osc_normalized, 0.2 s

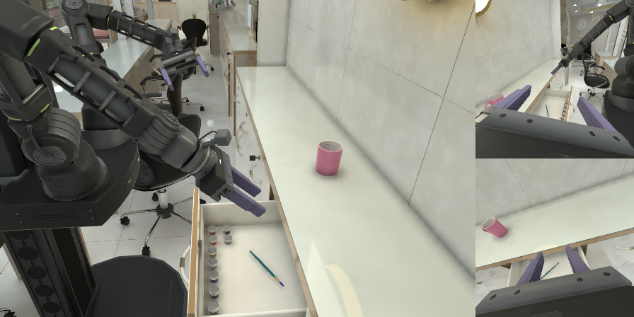R 514 -335 349, 72 7 -69, 1 -100 -9, 53. L 355 145 484, 29 -92 -26, -94 -21 -28, 110. Camera 423 -900 779, 8 87 -50, 100 -9 0

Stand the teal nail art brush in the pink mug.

[0.035, 0.025, -0.097, 0.013, 0.062, -0.077, 0.04, -0.002, 0.000, 0.001, 0.000, 0.000, 0.000, -1.00]
